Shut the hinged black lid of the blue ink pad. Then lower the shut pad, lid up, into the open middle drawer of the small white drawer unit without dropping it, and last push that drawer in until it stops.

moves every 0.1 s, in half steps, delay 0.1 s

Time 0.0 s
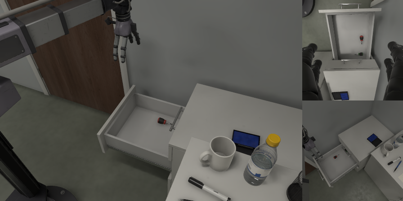C546 R468656483500600500541500591126t518426647i518574647m482574647r482426647e450594466

hold
Rt500498499i500503499m500503499r500497499
Rt500490495i500510495m500510495r500490495
R500500500t500481488i500520489m500520489r500480489
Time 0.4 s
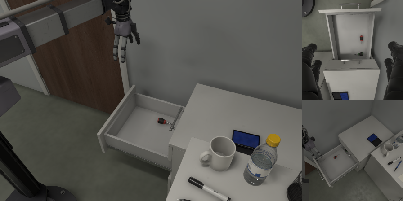C546 R468656483500600500541500591126t518425646i518575646m482575646r482425646e450594466

Rt500477483i500524484m500524484r500476484
Rt500482485i500520486m500520486r500480486
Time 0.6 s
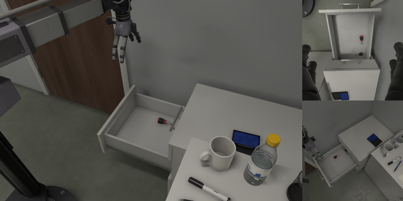C546 R468656483500600500541500591126t518412639i518587640m482587640r482413640e450594466

hold
hold
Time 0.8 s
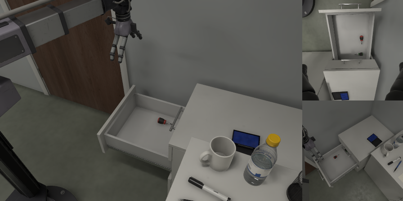C546 R468656483500600500541500591126t518400629i518600631m482600631r482400631e450594466

hold
R504500497t500501500i500499500m500499500r500501500
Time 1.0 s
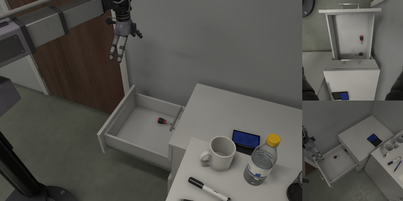C546 R468656483500600500541500591126t518399627i518602629m482602629r482398629e450594466

R519500486t500506505i500493504m500493504r500507504
R540500470t500504503i500495503m500495503r500505503
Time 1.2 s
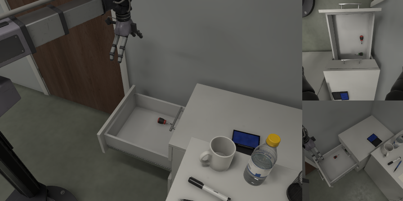C546 R468656483500600500541500591126t518400627i518601629m482601629r482399629e450594465

R563500453500498500500t500508506i500488508m500488508r500512508
R579500441t500502502i500498501m500498501r500502501
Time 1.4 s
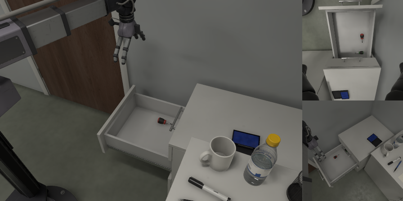C546 R473656479500600500541500591126t518403631i518597632m482597632r482403632e453594463

R590500434t500504503i500495502m500495502r500505502
R598500427500498500500i500498501m500498501r500502501
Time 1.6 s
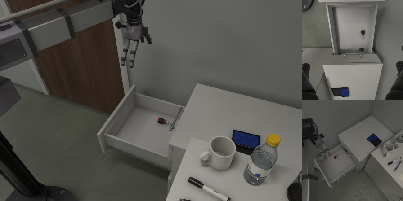C546 R482656473500600500540500592126t518406633i518593635m482593635r482407635e460594458

R599500425t500516508i500476511m500476511r500524511
R602500424501498498500t500500501i500499500m500499500r500501500
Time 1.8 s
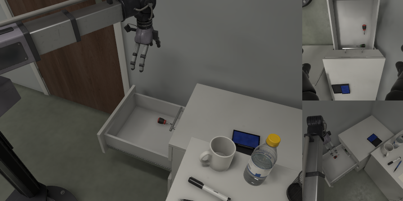C546 R492656465499600501539500592126t518408634i518591636m482591636r482409636e469594452

R601500426t500503502i500493503m500493503r500507503
R599500425t500494497i500511494m500511494r500489494
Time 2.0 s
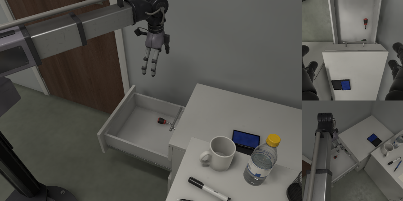C546 R503656457500600501539499592126t518413637i518582640m482582640r482418640e479594445

R599500425498498499500
R598500427
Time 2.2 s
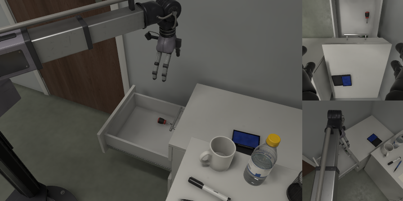C546 R513656450500600501539499592126t518411636i518586638m482586638r482414638e489594439

R599500425500498500500
R598500427501498498500
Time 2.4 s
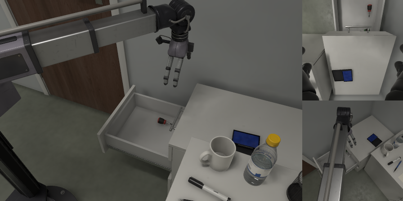C546 R524656442500600501538499593126t518410635i518590636m482590636r482410636e498594433

R598500427
R598500427
